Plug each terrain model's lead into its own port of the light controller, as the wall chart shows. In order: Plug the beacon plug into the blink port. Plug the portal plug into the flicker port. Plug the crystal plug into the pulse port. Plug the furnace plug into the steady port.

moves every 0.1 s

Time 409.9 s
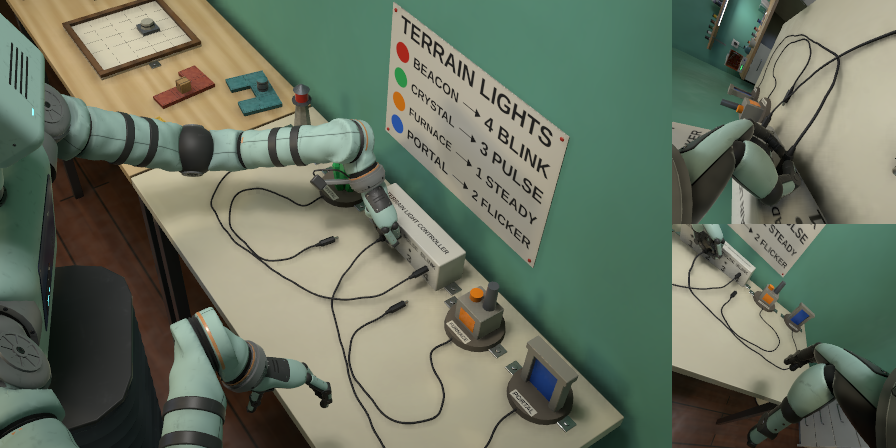C546 R484745402500600500599500517081t513490603i518589604m503590605e451710324 L525769501521597512451500587000t516470589i516453591m506462553e436739528

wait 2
Lt501490495i502511494
Lt501500500i500501500
Lt500501500i500499500
Lt500501500i500499500
Lt500502499i500499499
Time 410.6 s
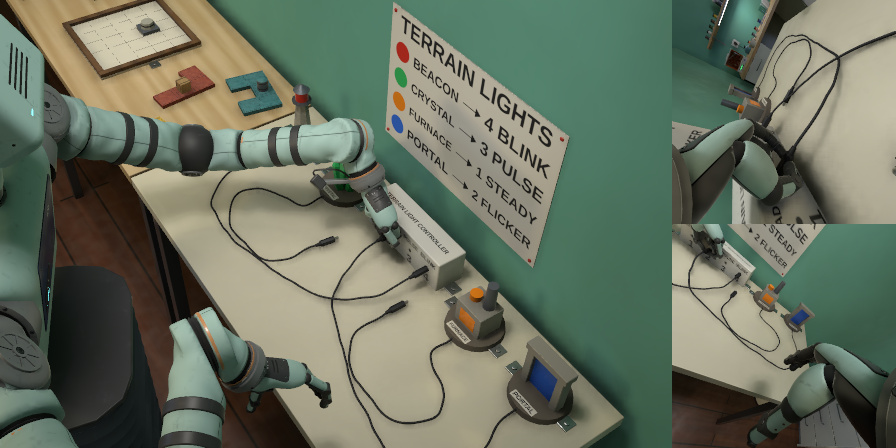C546 R484745402500600500599500517081t513490603i518589604m503590605e451710324 L525769501521597512451500587004t517472590i515450592m506462553e436739528

Lt500503500i500498500
Lt498508500i499492499m500501503
Lt498506501i499491499m500501506
Lt498503501i499494500m500501506
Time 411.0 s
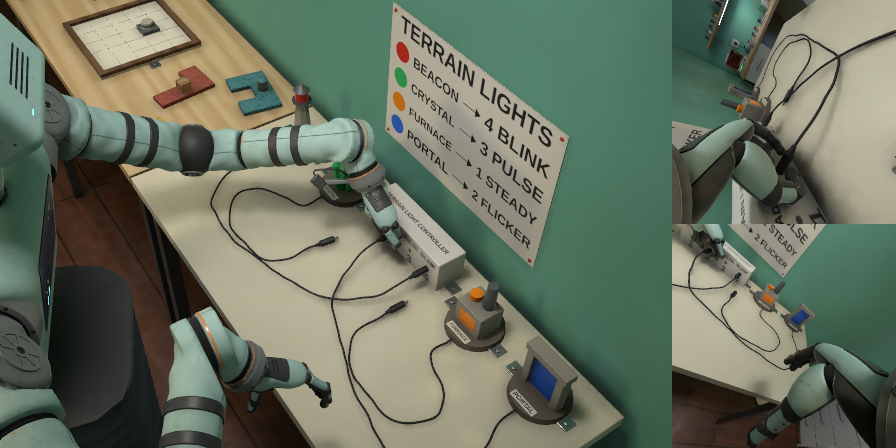C546 R484745402500600500599500517081t513490603i518589604m503590605e451710324 L525769502521597512451500587013t515479590i514443591m506463557e436739528

Lm500500505
L498495500i500501500m500500504
L497488499i500501500
L490484499500501500500
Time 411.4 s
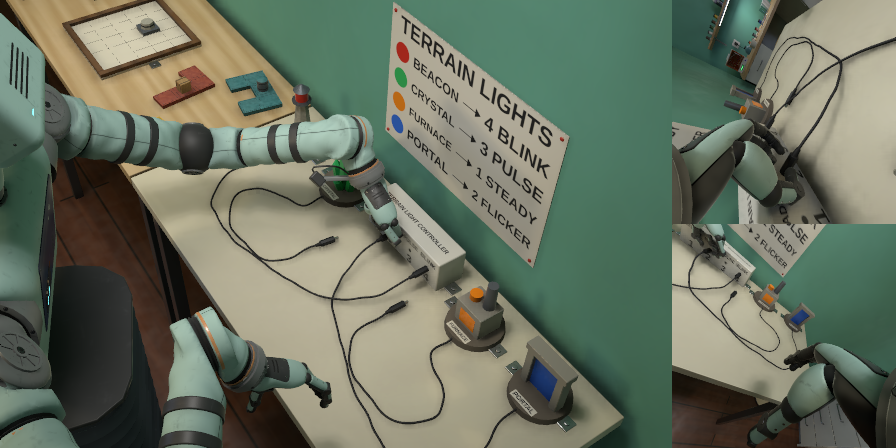C546 R484745402500600500599500517081t513490603i518589604m503590605e451710324 L524766501521597512451500587013t514478590i514443591m506464562e436739529

L480485500
L469491502500502499500
L461498505500503499500e472516517
L459502506500503499500e469517516
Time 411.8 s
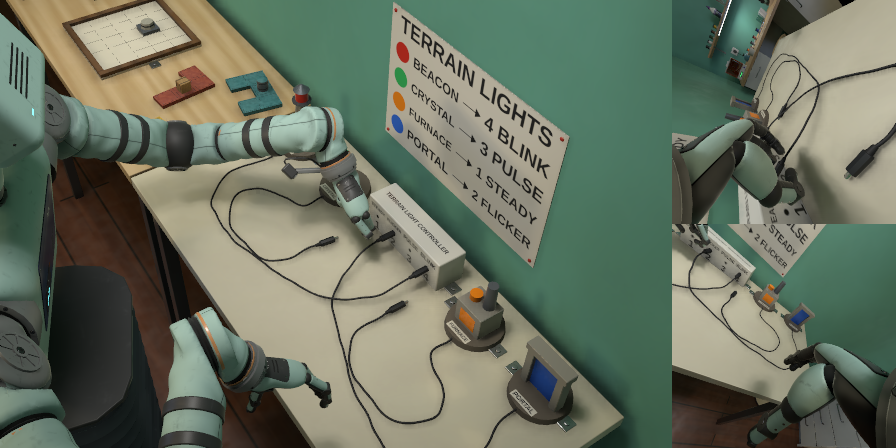C546 R484745402500600500599500517081t513490603i518589604m503590605e451710324 L510764502524596512454500589013t514478590i514443592m506464562e427743536

L461504505500503500500e470513515
L467504504500503500500e475509512
L475503503
L485501501500502500500
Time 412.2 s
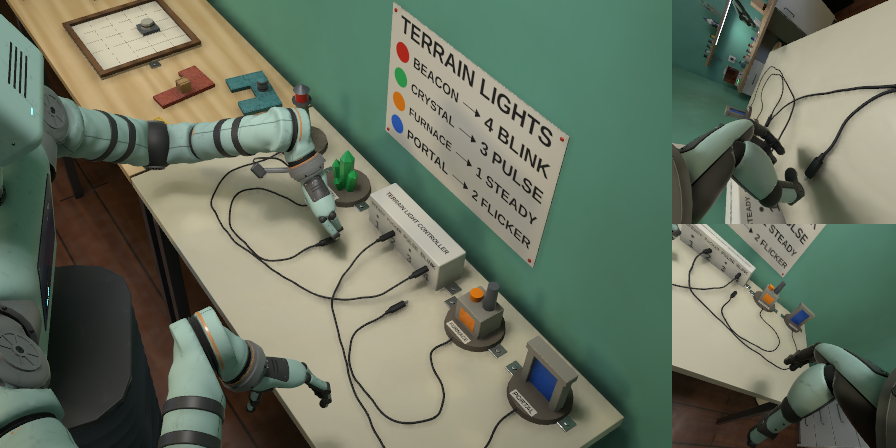C546 R484745402500600500599500517081t513490603i518589604m503590605e451710324 L498765504525596512456501590013t514478590i514443592m506464562e415748541

L493499501
hold
L499499500
hold
hold
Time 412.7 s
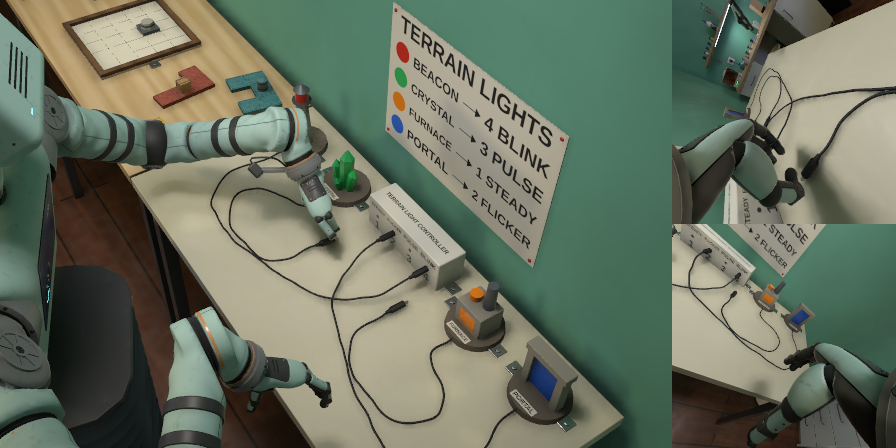C546 R484745402500600500599500517081t513490603i518589604m503590605e451710324 L497765504525596511457500590013t514478590i514443592m506464562e414748542

L499507500
L499516501
L499519501
L499519501
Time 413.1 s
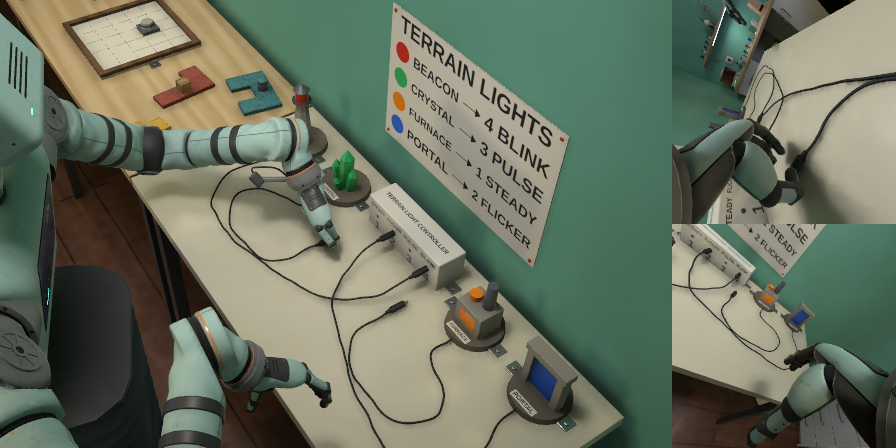C546 R484745402500600500599500517081t513490603i518589604m503590605e451710324 L497773504525596511457500590013t514478590i514443592m506464562e412750541

L499515500
L499510500
hold
hold
Lt500498500i500502500
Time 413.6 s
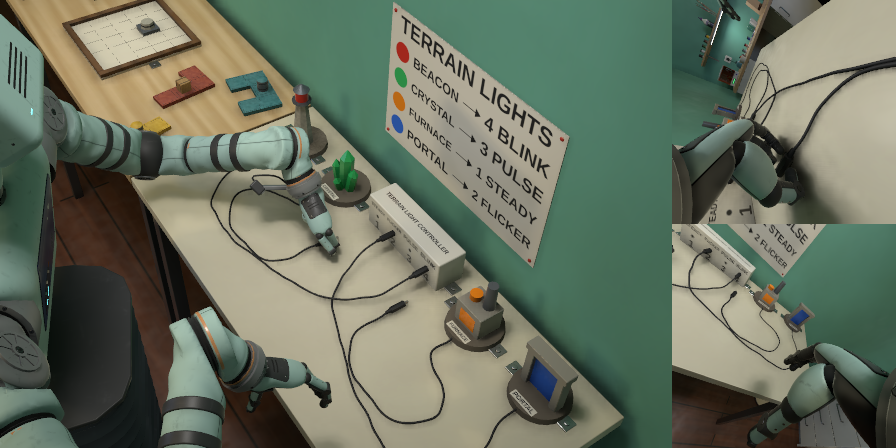C546 R484745402500600500599500517081t513490603i518589604m503590605e451710324 L497776504525596511457500590013t514478590i514443591m506464562e411752539

Lt500495500i500505500
hold
Li500504500
L499500500i500504501
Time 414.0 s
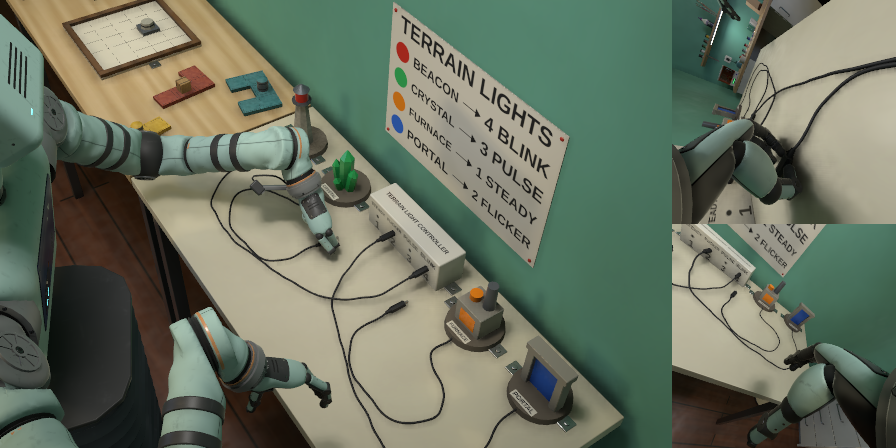C546 R484745402500600500599500517081t513490603i518589604m503590605e451710324 L497777504525596511457500590006t514474590i515448591m506464562e411752539

Lt500499500i500504501
Lt500498500i500504501
Lt500498500i500505500
Lt500501500i500501500
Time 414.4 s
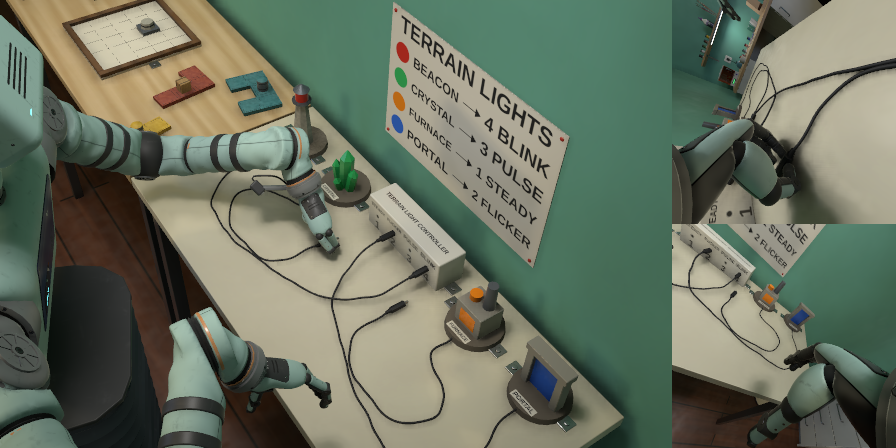C546 R484745401500600500599500517081t513490603i518589604m503590605e451710324 L497776504525596511457501590003t514473591i515451592m506464562e411752539

Lt501499499i501503499m500500499
Lt501495497i501505497m500500497
Lt501493497i501506497
L499499500m500500497
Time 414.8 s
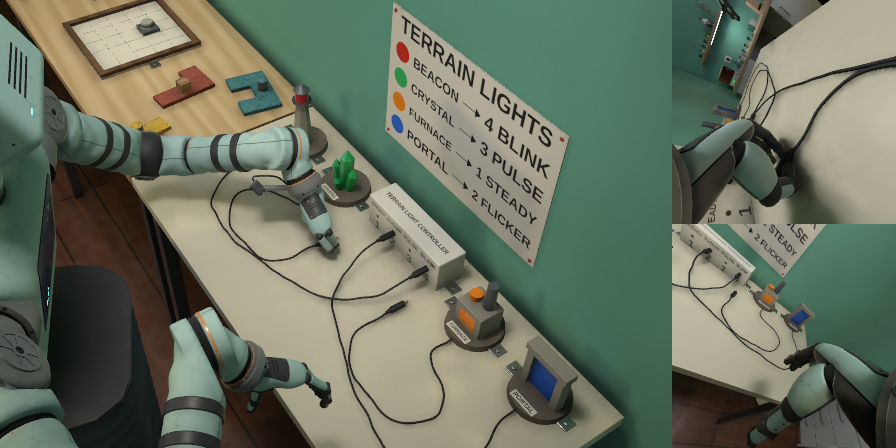C546 R484745402500600500599500517081t513490603i518589604m503590605e451710324 L497777504525596511457500590002t515472590i515452590m506463559e411752539

L500494499t501493498i501506498m500500497
L502487499t501494498i501505498
L505479497500499500500t500497499i500503499m500500497e512494499
L509474495500498500500t500498499
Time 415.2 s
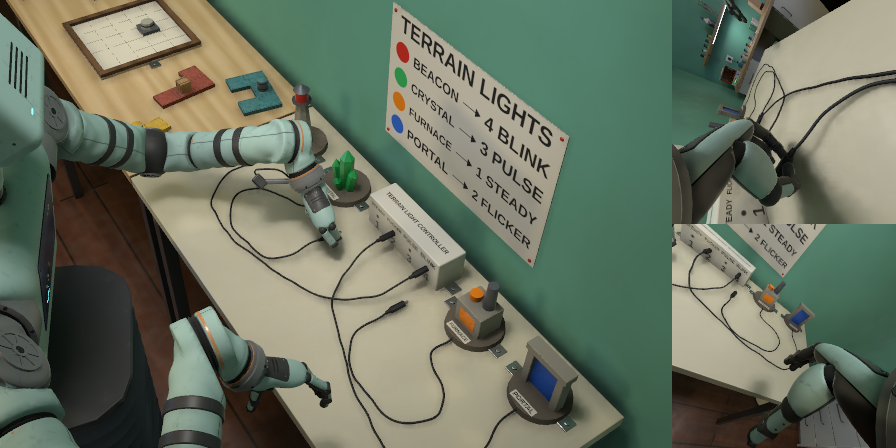C546 R484745402500600500599500517081t513490603i518589604m503590605e451710324 L499771503525596512456500590002t515472590i515452591m506463556e413751539

L516475490500497500500m500500498
L524479485500496501500m500499499
L530487481500496501500
L532494479500497500500
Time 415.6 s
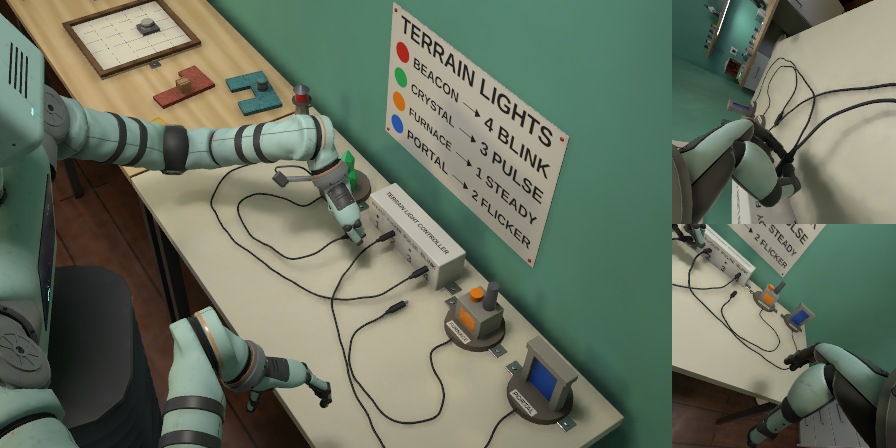C546 R484745402500600500599500517081t513490603i518589604m503590605e451710324 L511764497522597513452500588003t514473590i515452591m506463555e425745535

L533498478500497500500t501496498i501504498m500500499
L532499479499496500500t501495498
L529503484499496499500t501494498i501505498m500500498
L525507489500497499500t501493497i501506497
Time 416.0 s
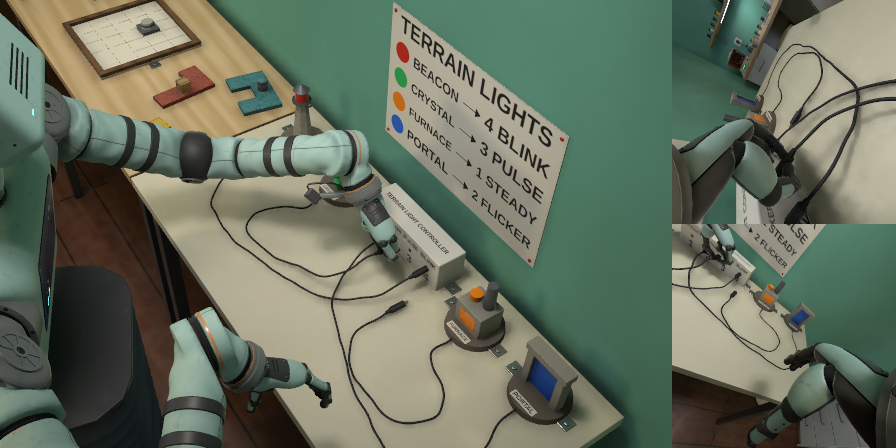C546 R484745402500600500599500517081t513490603i518589604m503590605e451710324 L525765489521597513447500585002t515472590i516452591m506463553e436740525

L516510496500497500500
L508511501500497500500
L503507503t500492497i501507497
Lt500495498i501505498
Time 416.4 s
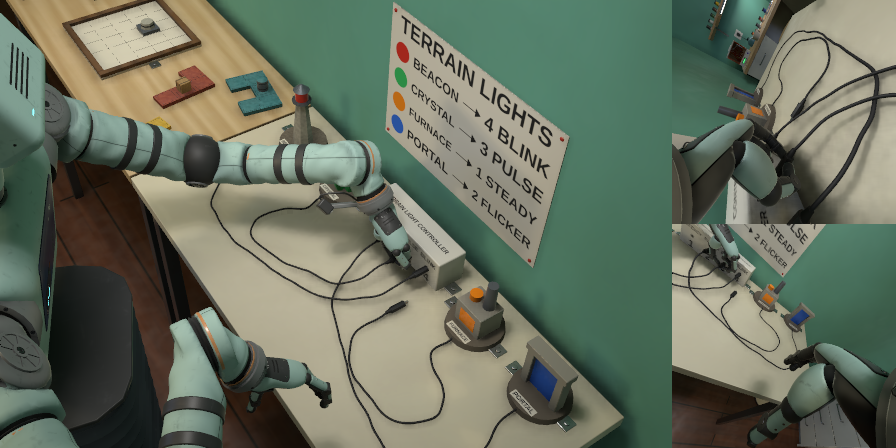C546 R484745402500600500599500517081t513490603i518589604m503590605e451710324 L528769488520597514445500583002t515472590i515452591m506463553e439739521

Lt500497499i500503499
L498498500500500499500m500500501
Li501504498
hold
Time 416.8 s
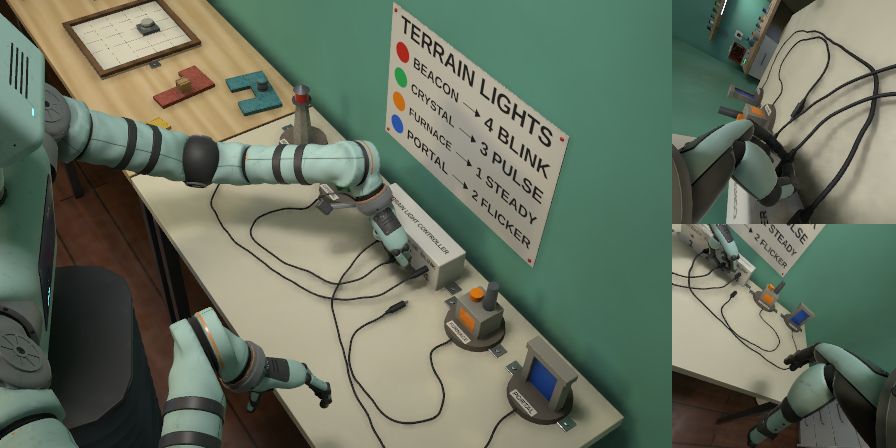C546 R484745402500600500599500517081t513490603i518589604m503590605e451710324 L528769488521597514445500583002t514472590i515452592m506463553e439739521

hold
L501499502
L503498503
L504498503
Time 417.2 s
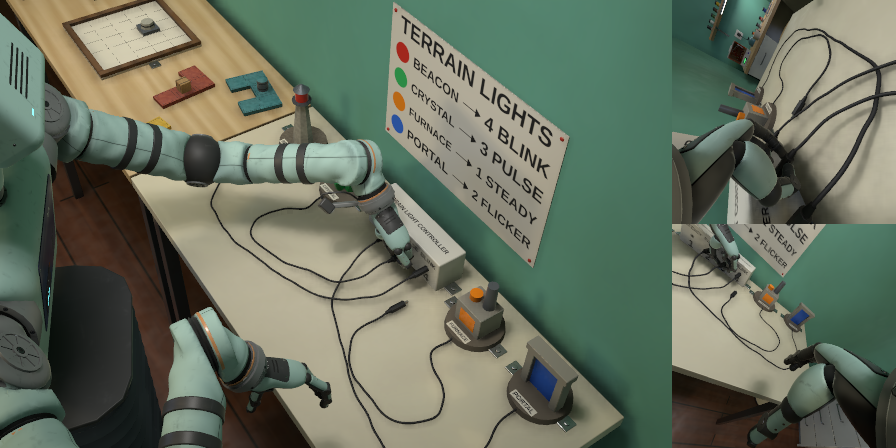C546 R484745402500600500599500517081t513490603i518589604m503590605e451710324 L530769489520597513445500583003t514472590i516452592m506463554e440739521

L503498503
L502498502m500500501
Lt500495498i500505498
Lt500494498i501505498m500500499
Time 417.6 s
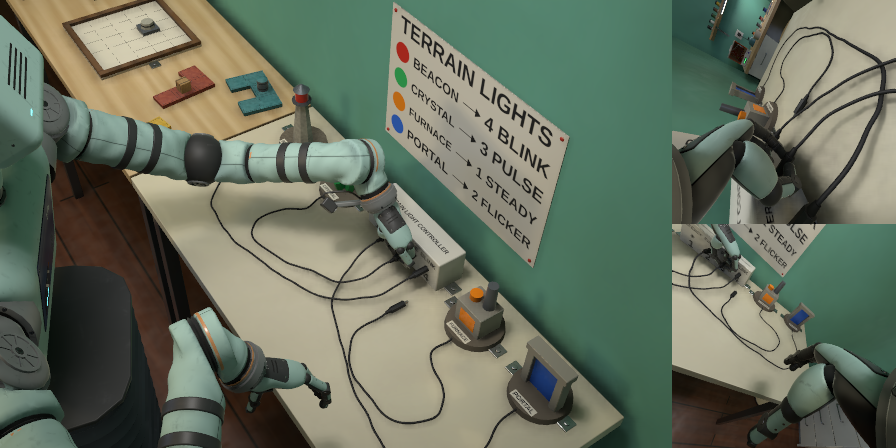C546 R484745401500600500599500517081t513490603i518589604m503590605e451710324 L530769489521597514445500583002t515472590i516452591m506463554e440738520

Li501506497
Lt500491496i502508496m500500499
L500499502500502500500t501485492i503514491m500500501
L500499503500504500500t502480488i504518487m500500501
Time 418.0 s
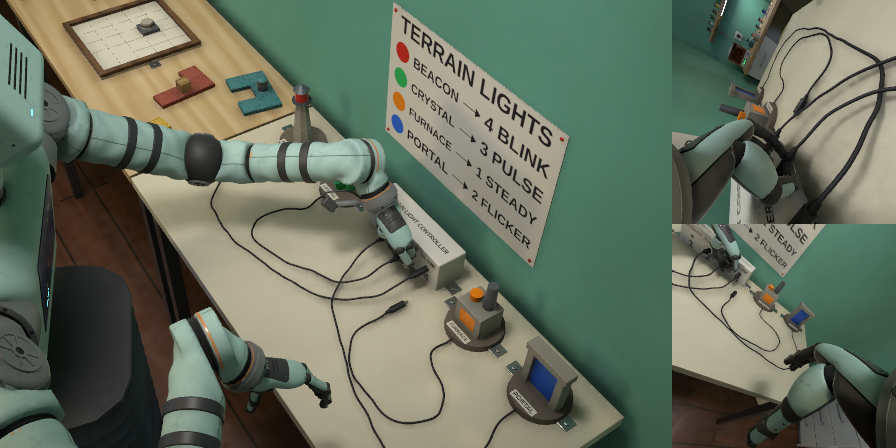C546 R484745401500600500599500517081t513490603i518589604m503590605e451710324 L530769490521597513447500584001t516471590i516453591m506463554e441738520

L500499503500506500500
L500498503500507500500i504519486m500500499
L501498504500506500500t501480488
L501498504500506500500
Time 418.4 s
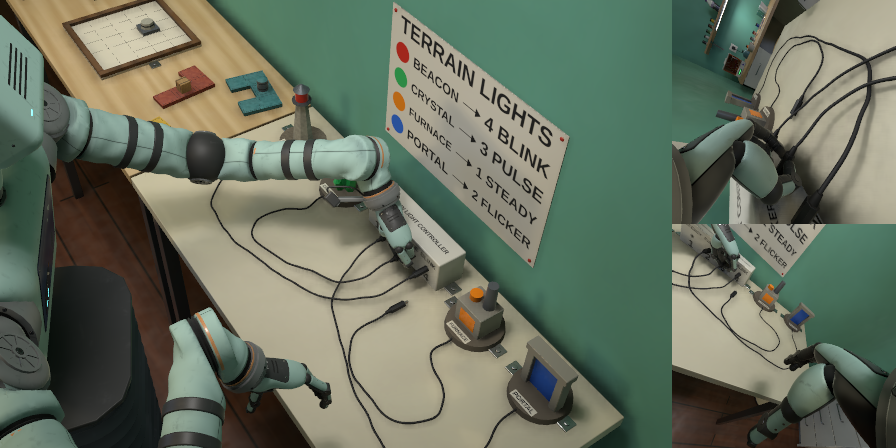C546 R484745401500600500599500517081t513490603i518589604m503590605e451710324 L531769490522597511455500589001t517471590i516453591m506463553e442736520

L502498504500504500500
L503498504500502500500
L504498504500501500500
L505498505
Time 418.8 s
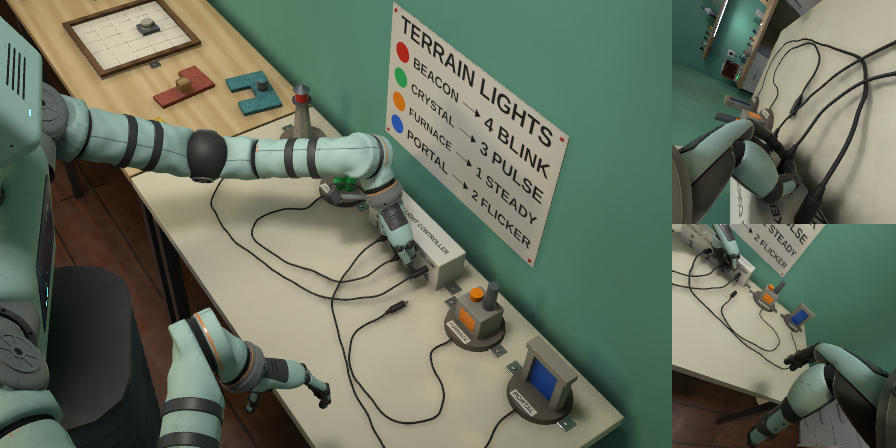C546 R484745401500600500599500517081t513490603i518589604m503590605e451710324 L531769490522597511458500591000t517470590i516452591m506463553e443735519

L505497506
L504498505
L503499505500501500500
L503500505
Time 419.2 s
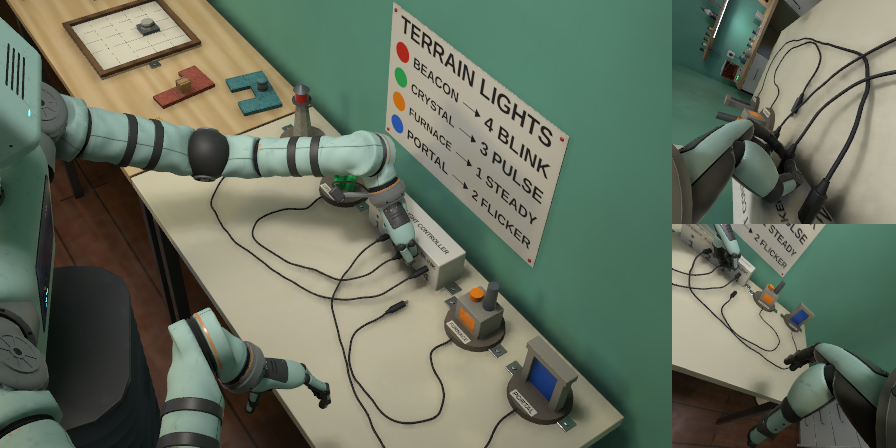C546 R483745401500600500599500517081t513490603i518589604m503590605e451710324 L532769491522597510459500591000t518470590i516452591m506463553e444733519

L503501505500501500500
L503501505500500500500
L502501504500497500500
L500500502500494500500
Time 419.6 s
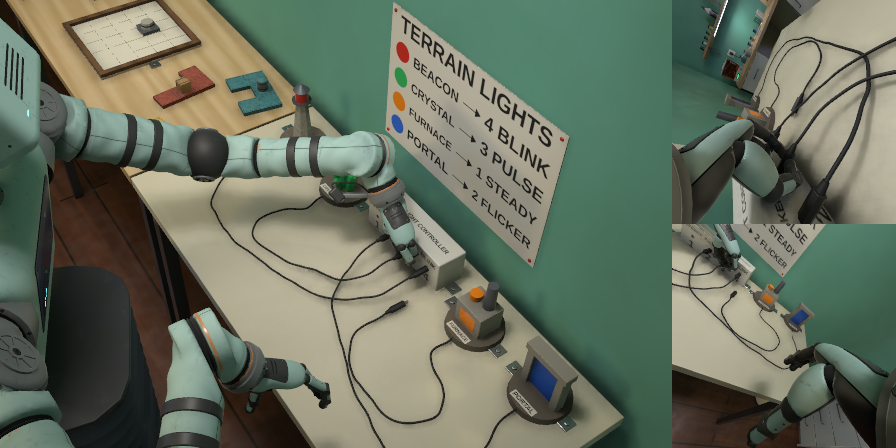C546 R484745401500600500599500517081t513490603i518589604m503590605e451710324 L532769491523597511457500590000t518470590i516452591m506463553e444734519

L499500501500493500500
L499500500499494500500
hold
L499499501
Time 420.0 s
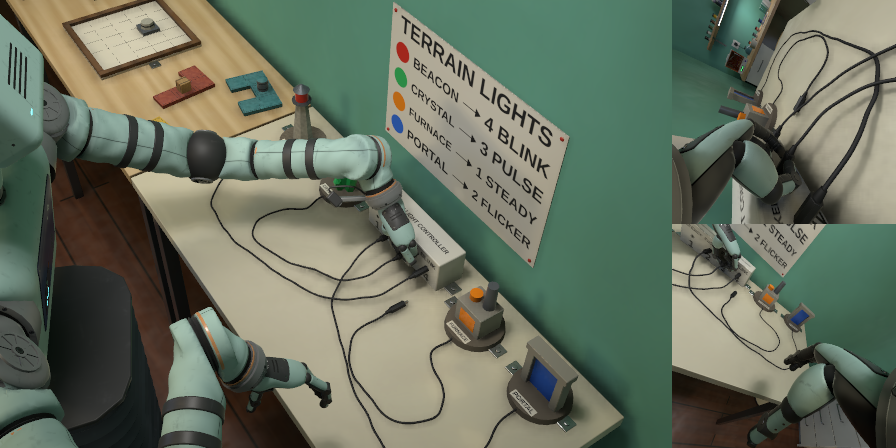C546 R484745402500600500599500517081t513490603i518589604m503590605e451710324 L532769491522597512451501587000t517470590i516452591m506463553e442736520

L499499501500499500500
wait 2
Lt501485491i503515490
Lt500495497i501506497
Lt500501500i500500501
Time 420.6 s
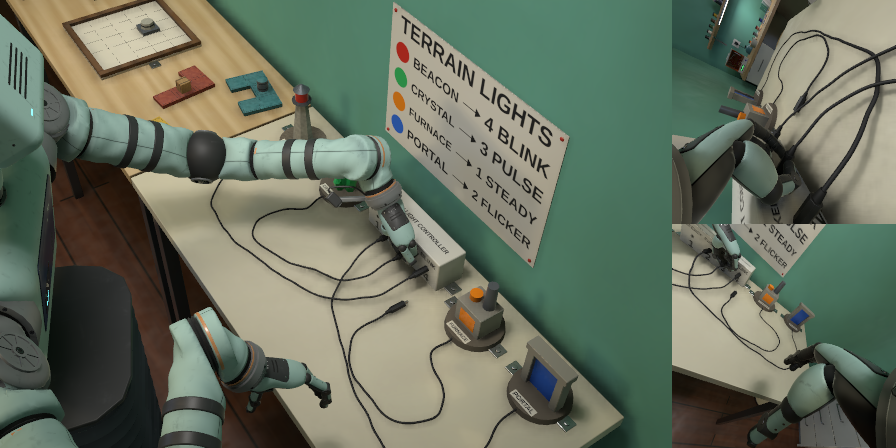C546 R484745402500600500599500517081t513490603i518589604m503590605e451710324 L532769491522597512451500587001t517471590i516452592m506463553e442736520

Lt500501500i500499500
Lt500501500i500498500
Lt500502500i500498500
Lt499505500i499493499m500500501
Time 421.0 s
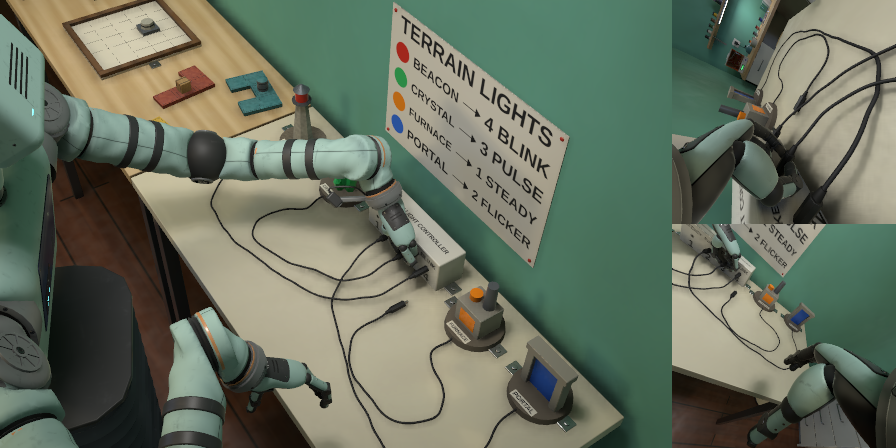C546 R484745402500600500599500517081t513490603i518589604m503590605e451710324 L532769491522597512450500587005t517474590i516450592m506463553e442736520

Lt498508501i499491499m500501505
Lt498506501i499493500m500502506
Lt498502500i499497500m500501506
L498497500m500500505
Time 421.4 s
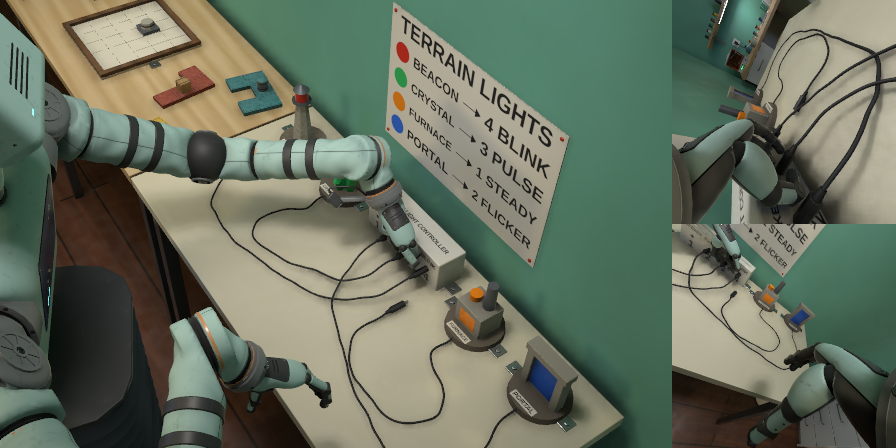C546 R484745402500600500599500517081t513490603i518589604m503590605e451710324 L532769491522597512450500587014t515479591i514442591m506464559e442736520

L497490499i500501500
L496483495
L494485481501499500500
L492491466501498499500
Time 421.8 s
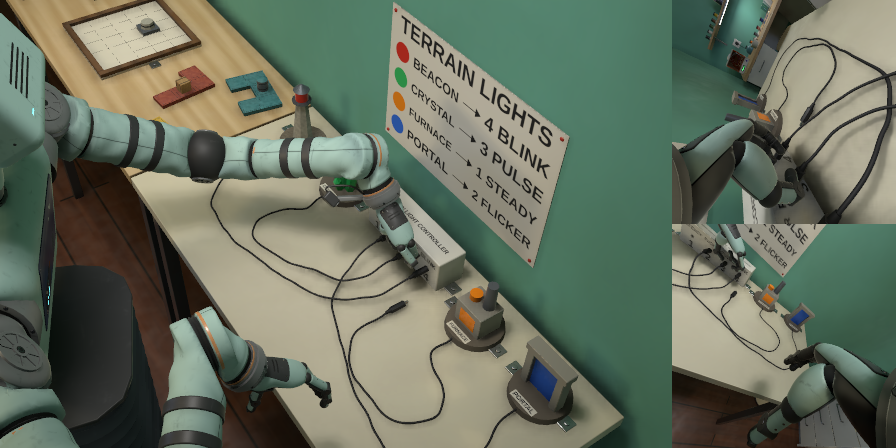C546 R484745402500600500599500517081t513490603i518589604m503590605e451710324 L530764485522597513449500586013t514479590i515443591m506464562e442736520

L492498457
L492503456500498499500
L494503465500498499500
L495502476500498499500
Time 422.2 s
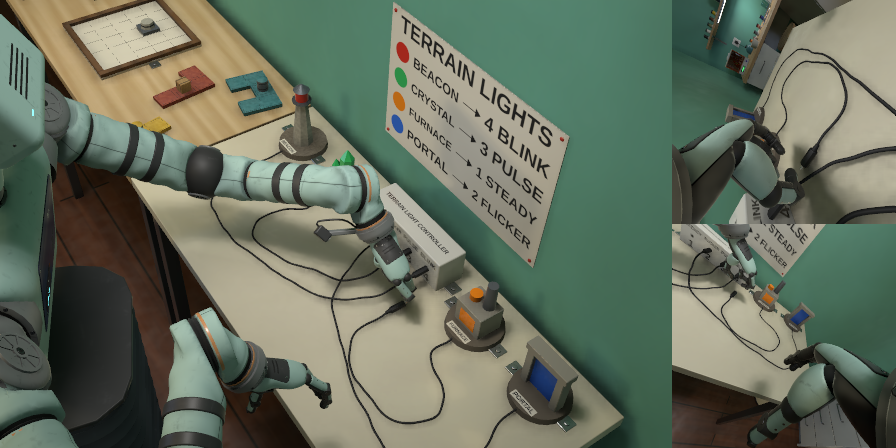C546 R484745401500600500599500517081t513490603i518589604m503590605e451710324 L528766468523596515447500585013t514479590i515443591m506464562e443738513

L497500488
L498498497
L498498500
hold
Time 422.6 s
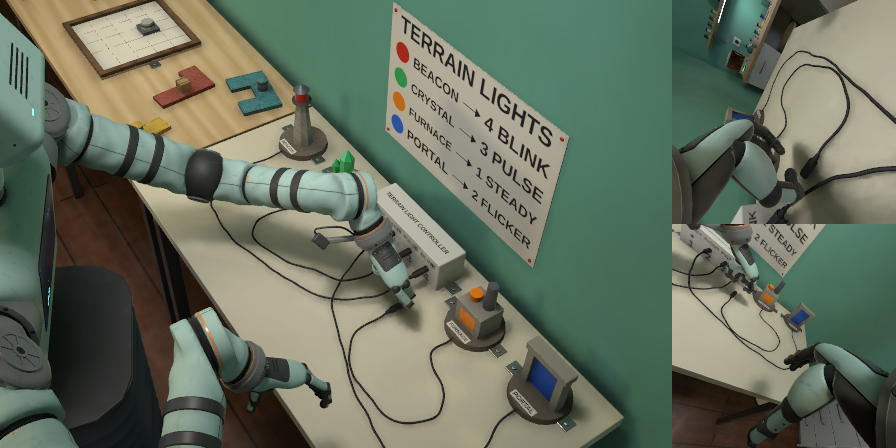C546 R484745402500600500599500517081t513490603i518589604m503590605e451710324 L527766466523596514446500584013t514479590i515443591m506464562e443739511

L499500501
L499507501
L499514501
L499518501
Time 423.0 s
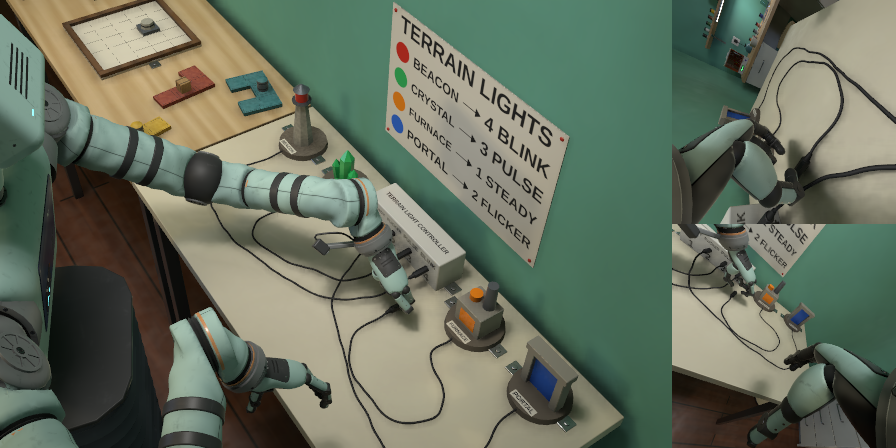C546 R484745401500600500599500517081t513490603i518589604m503590605e451710324 L528771466523596514446500584013t514479590i515443591m506464562e442740511

L499518501501500500500
L498514501
L498509501
L499504501
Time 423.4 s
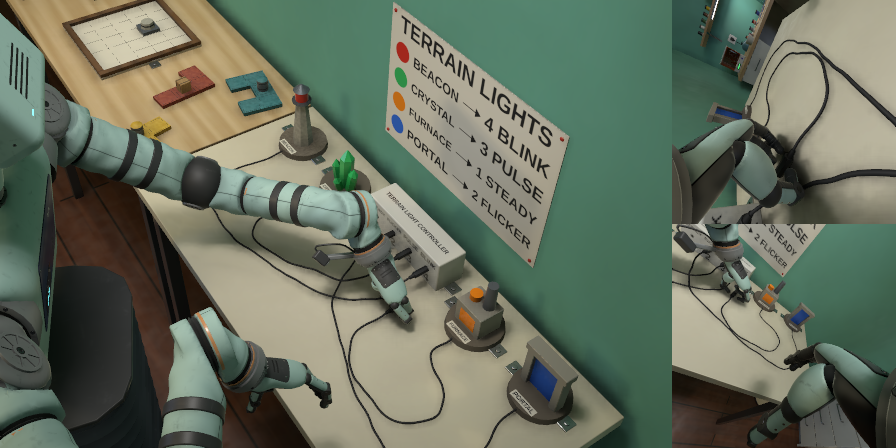C546 R484745402500600500599500517081t513490603i518589604m503590605e451710324 L528776466523596515446500584013t514479590i515443591m506464562e441742510

hold
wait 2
Lt501495500i500504501
hold
L498500501
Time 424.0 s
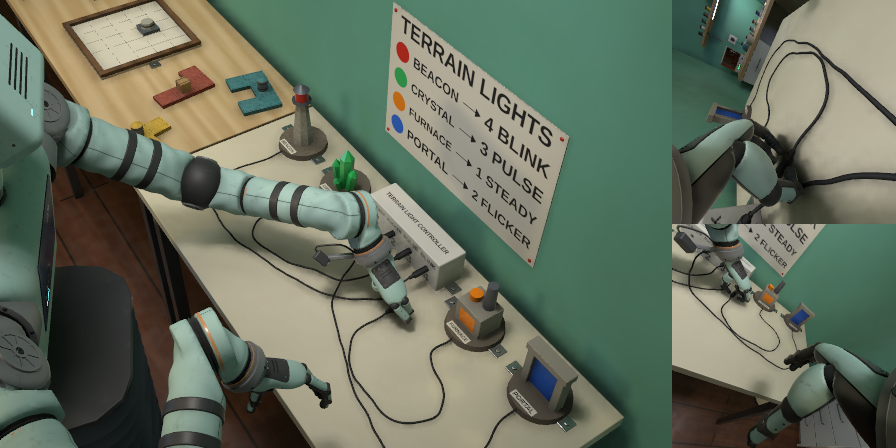C546 R484745401500600500599500517081t513490603i518589604m503590605e451710324 L528776466523596515446500584009t514476590i515445591m506464562e441742510

Li500504500
Lt500498500i500504500
Li500504500
Lt500498500i500504501
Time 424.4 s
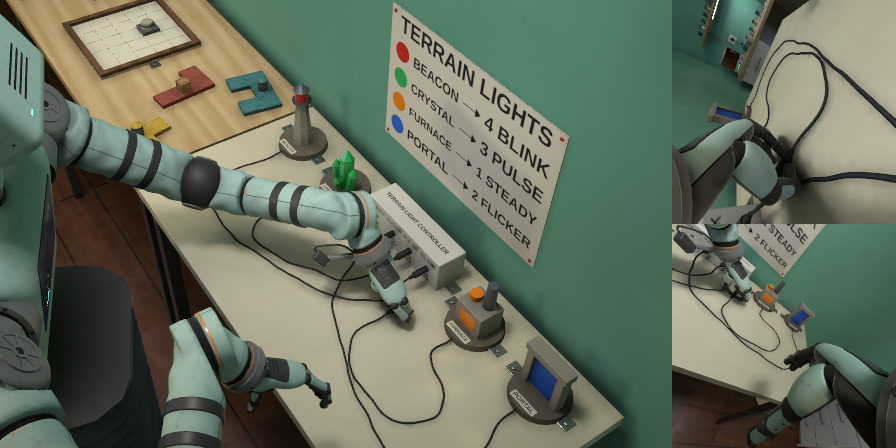C546 R484745401500600500599500517081t513490603i518589604m503590605e451710324 L527777466523596515446500584004t515473590i515449591m506464562e441742510

Lt500497500i500504501
Lt500501500i500500501
Lt500497499i500503499
Lt501494497i501506497m500500498
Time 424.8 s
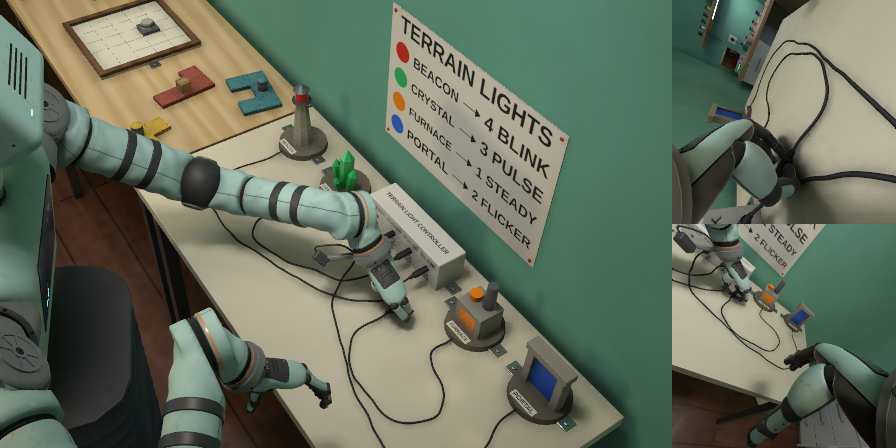C546 R484745401500600500599500517081t513490603i518589604m503590605e451710324 L527776466523596515446500584003t514473590i515451591m506464562e441742510

Lt501492497i501508497m500500497
L499497503i501507497
L498491505t501493497m500500497
L497483507m500500497e500499503
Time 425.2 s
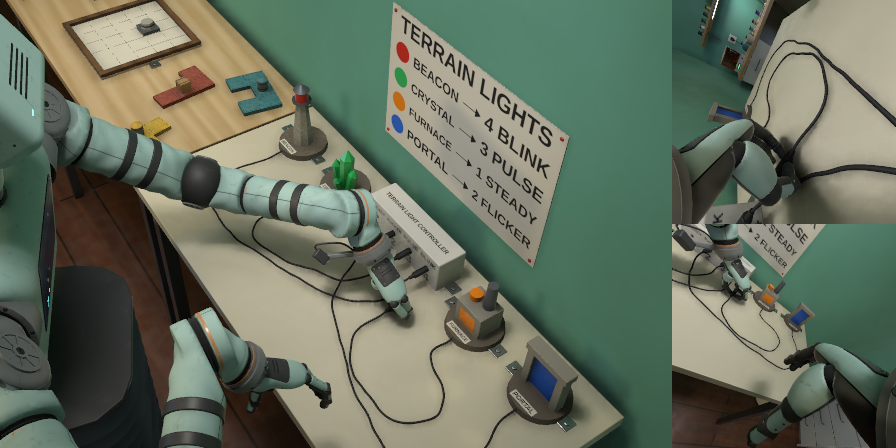C546 R484745401500600500599500517081t513490603i518589604m503590605e451710324 L527775467523596515446499584001t515472590i515452591m506464559e441742510

L496476510t501496499i501504499
L493474516t500497499i500503499m500500497
L490476525
L487483533499500501500t500495498i501505498
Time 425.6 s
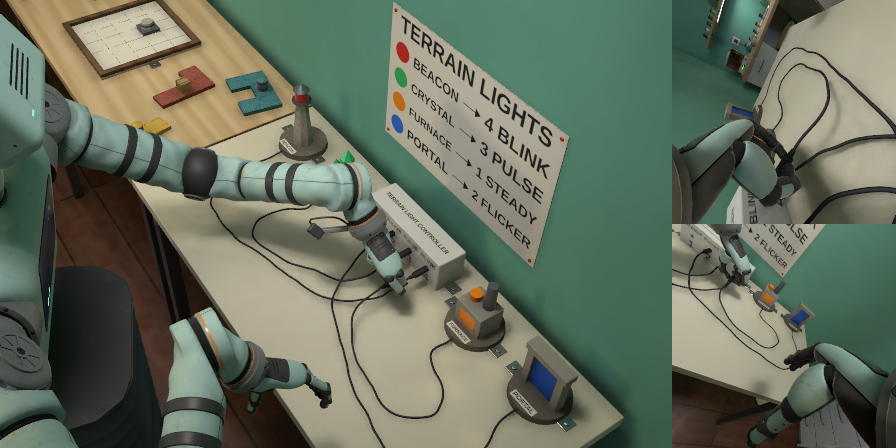C546 R484745401500600500599500517081t513490603i518589604m503590605e451710324 L525765474523596515446500584002t515472590i515452592m506464555e439741516

L485492537i501505497m500499498
L485497539t501494497i501506497
L485499539500499501500t501493497i501507496
L484499539t501492496
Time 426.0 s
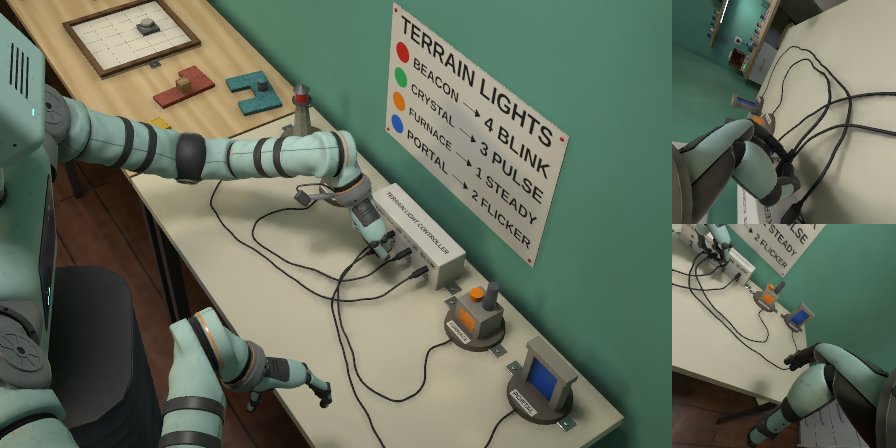C546 R484745402500600500599500517081t513490603i518589604m503590605e451710324 L519764490522596514446500584002t514472590i515452591m506463553e433743528

L484499539t501492497
L487501536499500501500
L492506531e489502510
L497510523500499501500t501495498i501505498m500499499
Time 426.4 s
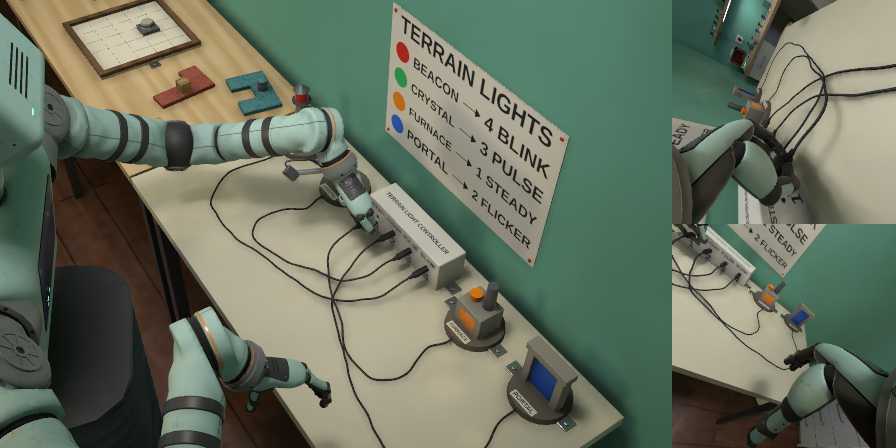C546 R484745402500600500599500517081t513490603i518589604m503590605e451710324 L514764505522597514445500584002t515471590i515452591m506463553e426744536

L502512513t501497499i501503499
L503509505m500500501
Lt500497499
hold
